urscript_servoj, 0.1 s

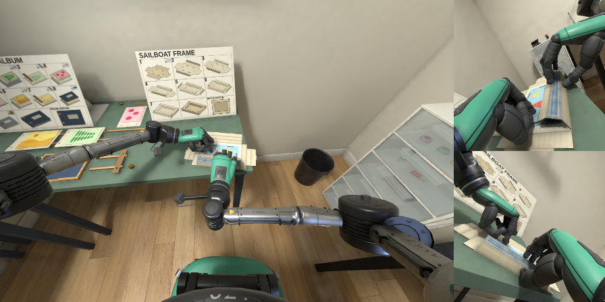R joints 51 19 -92 106 -38 -95 96, 476 27 31, 68 -7 -73, 73 -9 68, 18, tips 15 29 125, 21 63 126, 4 61 126, -13 62 121, -28 58 109. L joints 72 41 -89 67 -21 50 86, 548 77 11, -3 -54 -84, -24 82 -52, 0, tips 21 -44 80, 17 -49 125, 6 -44 74, -10 -40 66, -23 -39 59. Torso joints 207. Base. Head 1 41. Camera 152 1 490, 64 1 -77, 1 -100 0
servoj([0.8940, 0.3399, -1.6128, 1.8493, -0.6711, -1.6544, 1.6701]) # right
rq_move(208) # right
set_thumb([0.015, 0.029, 0.125]) # right
set_index([0.021, 0.063, 0.126]) # right
set_middle([0.004, 0.061, 0.126]) # right
set_ring([-0.013, 0.062, 0.121]) # right
set_little([-0.028, 0.058, 0.109]) # right
servoj([1.2638, 0.7132, -1.5541, 1.1729, -0.3720, 0.8712, 1.5034]) # left
rq_move(255) # left
set_thumb([0.021, -0.044, 0.080]) # left
set_index([0.017, -0.049, 0.125]) # left
set_middle([0.006, -0.044, 0.074]) # left
set_ring([-0.010, -0.040, 0.066]) # left
set_little([-0.023, -0.039, 0.059]) # left
set_torso([0.207])
set_base([0.000, 0.000, 0.0000])
set_head([0.0135, 0.7156])

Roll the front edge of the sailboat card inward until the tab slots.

servoj([0.9099, 0.3578, -1.5494, 1.8906, -0.5124, -1.6275, 1.6119]) # right
rq_move(218) # right
set_thumb([0.015, 0.033, 0.124]) # right
set_index([0.021, 0.063, 0.125]) # right
set_middle([0.004, 0.060, 0.125]) # right
servoj([1.2545, 0.6937, -1.5629, 1.1451, -0.3783, 0.8721, 1.4997]) # left
set_thumb([0.021, -0.045, 0.080]) # left
set_index([0.018, -0.044, 0.123]) # left
set_middle([0.006, -0.044, 0.075]) # left
set_torso([0.206])
set_base([0.000, 0.000, -0.0001])
set_head([0.0146, 0.7158])
